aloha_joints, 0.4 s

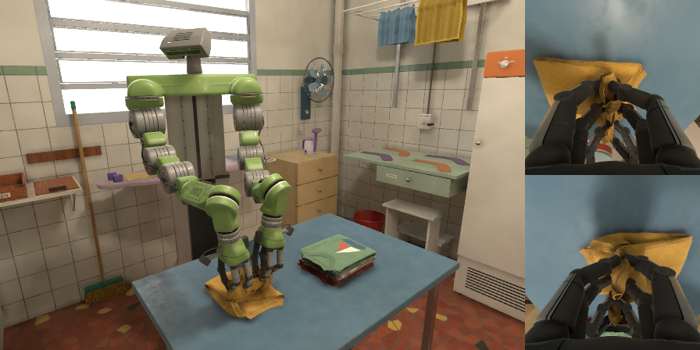R joints -18 41 28 28 47 -119 -141, 633 10 72, -4 12 -99, -94 -34 0, 0, tips 18 5 143, 18 21 146, -18 9 147, -18 -8 147. L joints -7 15 40 54 57 -131 -103, 598 99 71, 7 -16 -98, 94 34 1, 0, tips 18 0 141, 18 -15 146, -18 -8 148, -18 7 148. Torso joints 696. Base. Camera 1404 -149 599, -92 28 -26, 30 95 -2
[-0.116, 0.261, 0.701, 0.951, 0.994, -2.295, -1.801, 0.00, 0.018, 0.000, 0.141, 0.018, -0.015, 0.146, -0.018, -0.008, 0.148, -0.018, 0.007, 0.148, -0.308, 0.710, 0.481, 0.494, 0.824, -2.073, -2.467, 0.00, 0.018, 0.005, 0.143, 0.018, 0.021, 0.146, -0.018, 0.009, 0.147, -0.018, -0.008, 0.147, 0.696, 0.000, 0.000, 0.000]

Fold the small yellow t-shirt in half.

[-0.102, 0.304, 0.716, 0.793, 0.938, -2.190, -1.889, 0.00, 0.018, -0.016, 0.131, 0.018, 0.026, 0.120, -0.018, 0.039, 0.112, -0.018, -0.039, 0.112, -0.307, 0.892, 0.238, 0.452, 0.769, -1.968, -2.534, 0.00, 0.018, 0.027, 0.127, 0.018, -0.023, 0.120, -0.018, -0.036, 0.114, -0.018, 0.036, 0.114, 0.696, 0.000, 0.000, 0.000]
